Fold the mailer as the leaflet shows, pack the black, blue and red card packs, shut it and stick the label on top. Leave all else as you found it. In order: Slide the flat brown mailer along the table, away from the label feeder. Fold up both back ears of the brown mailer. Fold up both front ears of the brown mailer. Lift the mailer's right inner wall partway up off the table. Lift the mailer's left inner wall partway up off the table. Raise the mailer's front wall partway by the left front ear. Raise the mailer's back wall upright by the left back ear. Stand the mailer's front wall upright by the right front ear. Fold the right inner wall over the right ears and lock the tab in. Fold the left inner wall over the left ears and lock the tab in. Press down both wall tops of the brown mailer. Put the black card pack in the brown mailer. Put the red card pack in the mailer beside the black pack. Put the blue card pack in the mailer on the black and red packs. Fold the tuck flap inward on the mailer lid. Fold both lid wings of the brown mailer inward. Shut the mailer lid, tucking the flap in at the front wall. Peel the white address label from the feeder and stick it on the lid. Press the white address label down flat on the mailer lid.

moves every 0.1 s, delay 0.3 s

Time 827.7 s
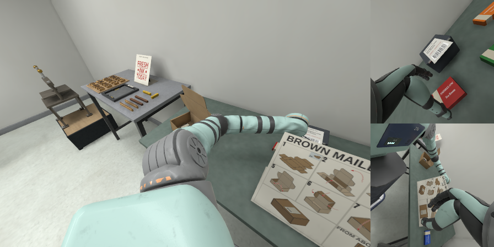C540 R572560192514599502491500600026t513520604i518559605m503559605e538527104 L607637356500600500430500429081t513509604i518413605m503412605e516589345 E578539

L499519499t500496500i500503500m500504500
L499515499t500496500i500503500m500505500
L499510500m500505500
L499504500t500496500i500503500m500505500
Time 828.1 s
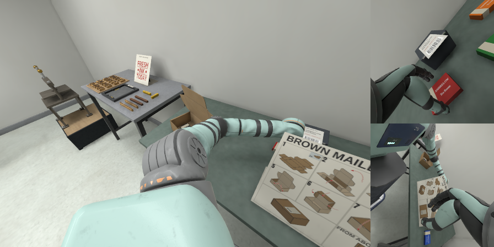C540 R572560192514599502491500600026t513520604i518559605m503559605e538527104 L606643355500600500429500430070t513501605i518419606m503418605e515592344 E578539

Lt500496500m500505500
Li500503500m500505500
Lt500497500i500503500m500505500
Lt500497500m500505500
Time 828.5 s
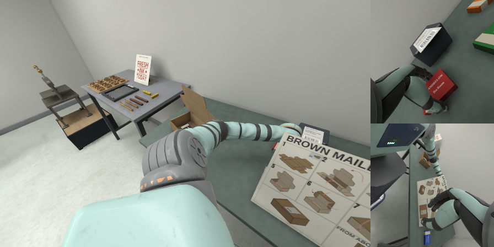C540 R572560192514599502491500600026t513520604i518559605m503559605e538527104 L606649355500600500429500430062t513497605i518423606m503424605e516594342 E578539

Lt500501500i500503500m501500500
Lm500499500
Li500503500
Li500503500
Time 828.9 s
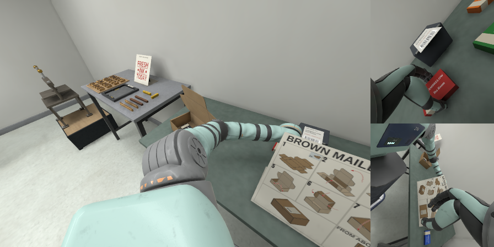C540 R572560192514599502491500600026t513520604i518559605m503559605e538527104 L606649355500600500429500430055t513495605i518426606m503428605e516594342 E578539

Lt500501500
L499495499t500496500i500500499m500502500
L499489499t500490500i500503500m500504500
L498476500t500484499i500506499m500505499
